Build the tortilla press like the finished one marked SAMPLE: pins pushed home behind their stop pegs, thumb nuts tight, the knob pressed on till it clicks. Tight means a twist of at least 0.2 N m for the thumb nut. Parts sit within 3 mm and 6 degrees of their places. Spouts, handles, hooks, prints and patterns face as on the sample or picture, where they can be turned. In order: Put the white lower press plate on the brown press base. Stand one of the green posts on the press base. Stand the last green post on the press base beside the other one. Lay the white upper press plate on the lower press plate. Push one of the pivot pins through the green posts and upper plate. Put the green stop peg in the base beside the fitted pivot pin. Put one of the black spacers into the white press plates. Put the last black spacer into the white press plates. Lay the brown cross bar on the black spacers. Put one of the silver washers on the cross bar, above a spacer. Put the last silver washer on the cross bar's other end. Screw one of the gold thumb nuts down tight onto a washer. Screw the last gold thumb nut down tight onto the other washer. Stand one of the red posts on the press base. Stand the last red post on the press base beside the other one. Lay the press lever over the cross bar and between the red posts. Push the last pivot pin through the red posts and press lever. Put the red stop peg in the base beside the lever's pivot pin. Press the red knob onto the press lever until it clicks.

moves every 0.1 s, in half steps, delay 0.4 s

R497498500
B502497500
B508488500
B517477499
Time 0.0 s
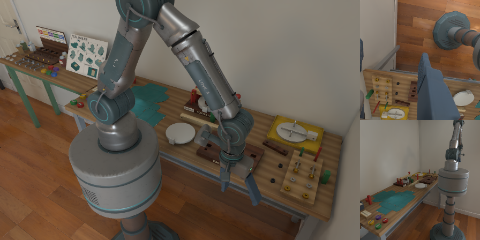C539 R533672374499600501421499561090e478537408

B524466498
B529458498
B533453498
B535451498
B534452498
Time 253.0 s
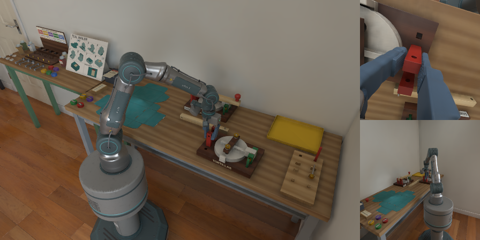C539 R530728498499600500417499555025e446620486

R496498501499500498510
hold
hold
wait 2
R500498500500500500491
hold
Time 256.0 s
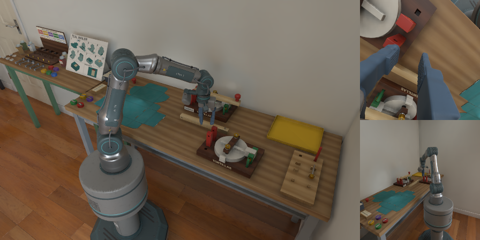C539 R524716514500600499401500516039e438617490

R467536576502438501500
R467538575500440500500
R469534573501442498500
R470530571502442501500
R475526557501452501500
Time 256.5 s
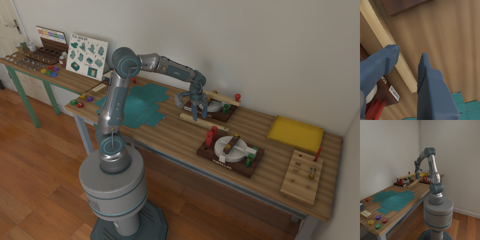C539 R515728536499600500412499453039e440619499

R484526537503470500500
R490518517502486499500
R496508505
hold
hold
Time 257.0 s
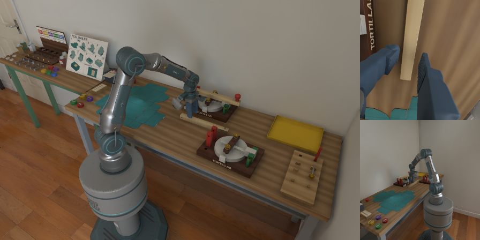C539 R508736553499600499444499417039e442622506

R497496499
hold
R497498499
R497508499
R496518500
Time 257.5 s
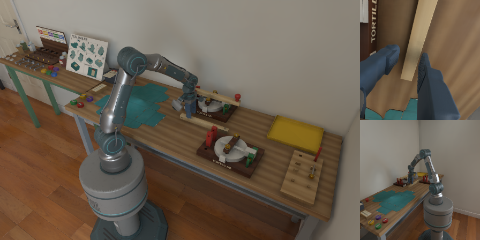C539 R507739555500600500449500414039e443623508

R496526500
R497530499
R498524501
R499516503
hold
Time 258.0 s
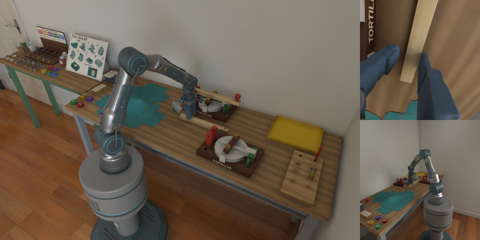C539 R506743556500600500449500414039e444623509

hold
R500496500500500500461
hold
hold
R497498499
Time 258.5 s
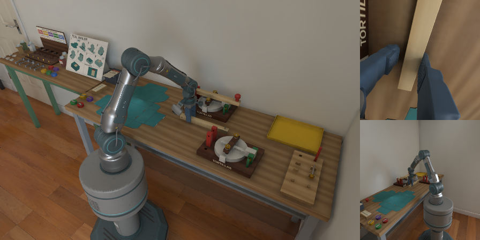C539 R507747556500600500449500414039e446625511

hold
hold
R497482499
R500466496
R509450480502500499500
R518442464
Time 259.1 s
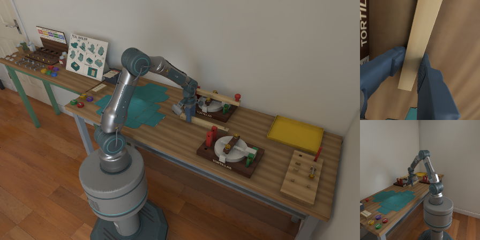C539 R507747556499600500449499414027e446625511

R528436449
R536432439499502498500
R537430434
R537432433
R539436430497502499500
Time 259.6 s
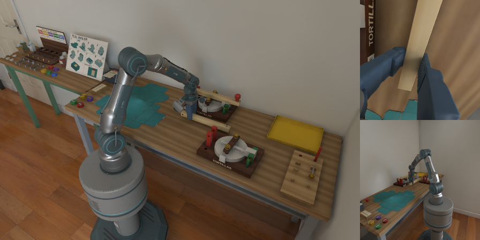C539 R510736551499600501449500414027e443621504

R542444426
R543454422
R546462419498502497500
R547470417
R548478415
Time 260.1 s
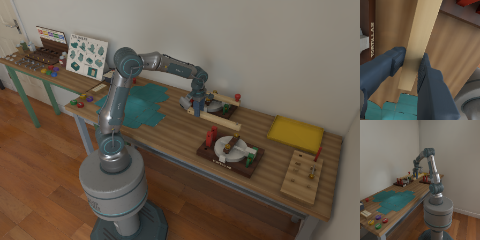C539 R519720535499600501448500415027e441619497

R547488414499502498500
R547496414
R547500418497502499500
R542506425496502498500
R527514449
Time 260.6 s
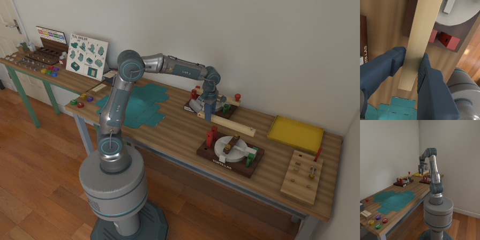C539 R534711511499600501447501415027e447620489

R512520475
R502514492
R499504498
hold
hold
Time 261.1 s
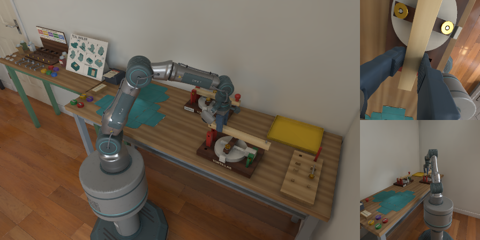C539 R545714492499600501445500416027e455624484

R495500503501500497500
R493504504
R495508503
R498510501499500498500
R497514499
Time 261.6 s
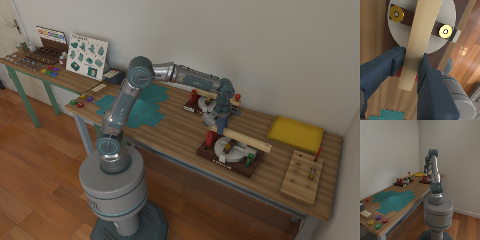C539 R545716492499600501445500416027e455624484

R497518499
R497520499
R497522499
R497518499
R498514501
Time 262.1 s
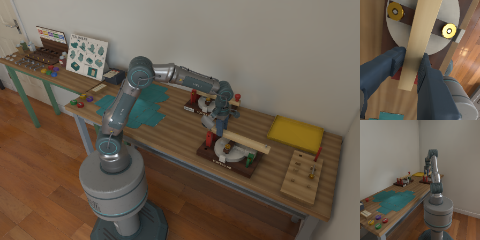C539 R545721492500600500445500416027e455624485

R497506499
R497500499
hold
hold
R497498499500500500510
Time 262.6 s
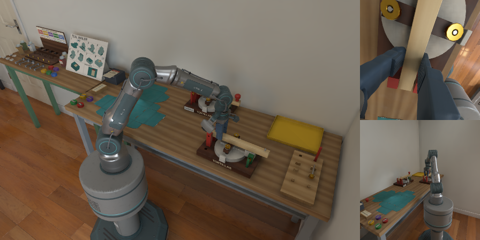C539 R545726492500600500445500416027e457625485

hold
hold
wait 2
R497496499500500500491
hold
hold
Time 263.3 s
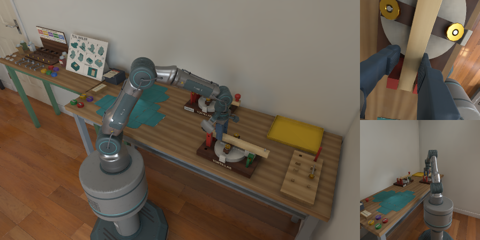C539 R545726492500600500445500416037e457625485

R498498501
hold
hold
R497498499502500499508
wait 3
R497494499
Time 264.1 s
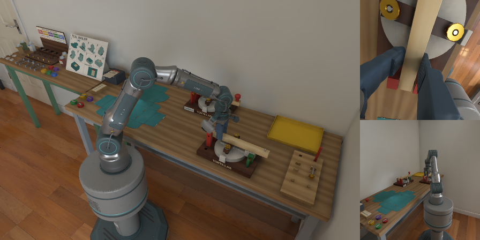C539 R545726492500600500445500416028e457625485

R496484498
R496472498
R496456498
R496444498
R497448499
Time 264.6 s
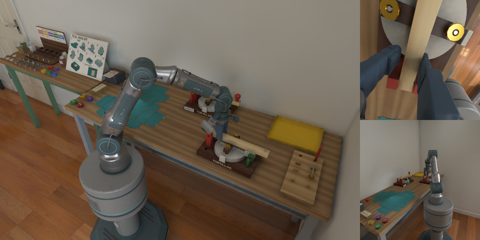C539 R545725492500600501445501416036e457625485

R497460499
R497478499
hold
hold
hold
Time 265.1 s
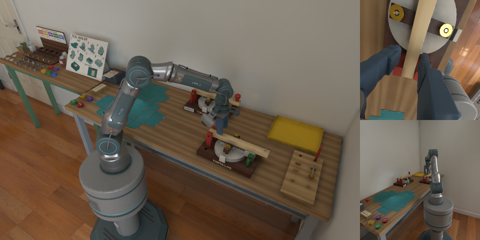C539 R545715492500600501445501416036e454623484

B500495500
B500487500
B500477499
B500468499
B500460499
B501453499
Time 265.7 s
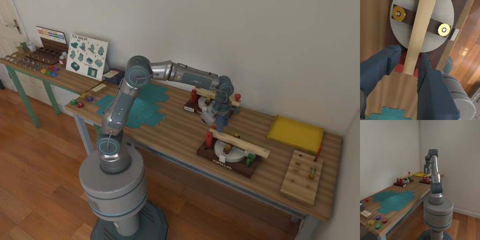C539 R545712492500600501445501416036e454623484

B501446499
B500440499
B500436498
B500433498
B500432498
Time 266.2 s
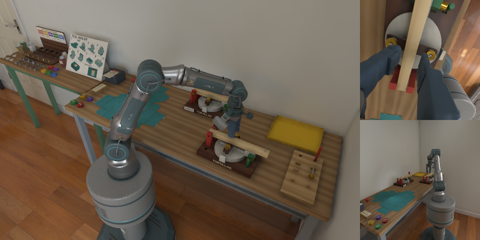C539 R562712478500600501445501416036e473623469

B500431499
B501432499
B501434498
B500437498
B500442499
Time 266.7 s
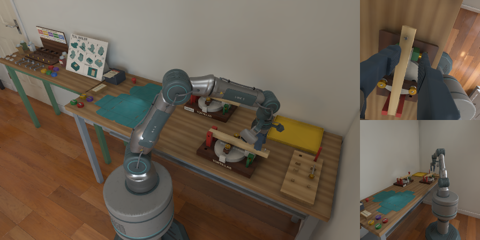C539 R588712457500600501445501417036e496623450

B501448499
B501455499
B500463499
B500471499
R496496501499500498500 B500480499
